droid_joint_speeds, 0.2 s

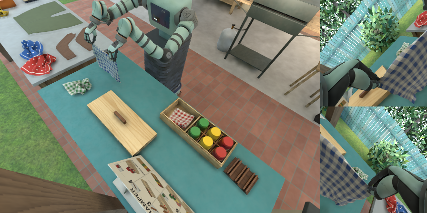R joints 70 32 -27 94 72 -120 84, 622 -124 1037, 10 0 -99, 99 0 10, 0, tips 13 35 102, 17 47 104, 3 48 104. L joints 69 22 -20 91 65 -126 81, 624 101 1037, 9 -1 -100, -100 0 -9, 0, tips 12 -33 105, 17 -43 106, 4 -41 106. Torso joints 220. Base. Camera 1006 773 1646, -45 -33 -83, -68 73 7

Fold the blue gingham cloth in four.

[0.00, 0.00, 0.00, 0.00, 0.00, 0.00, 0.00, 1.00, 0.000, 0.000, 0.000, 0.000, 0.000, 0.000, 0.000, 0.000, 0.000, 0.00, 0.00, 0.00, 0.00, 0.00, 0.00, 0.00, 1.00, 0.000, 0.000, 0.000, 0.000, 0.000, 0.000, 0.000, 0.000, 0.000, 0.000, 0.000, 0.000, 0.00]
